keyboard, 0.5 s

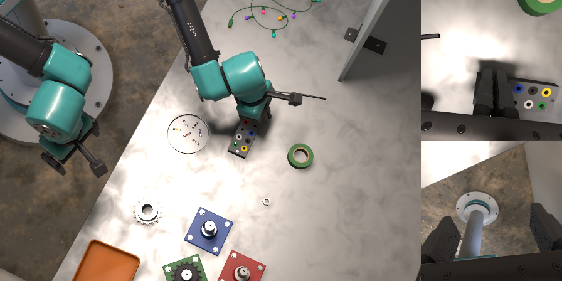R -230 1140 398, 0 100 0, -59 0 -81, 94. L 185 1329 553, 32 94 -15, -42 0 -91, 4. Camera 1371, 4 94 34, 100 -4 0

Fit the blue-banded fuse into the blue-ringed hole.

L> a11 r13 s23 x4
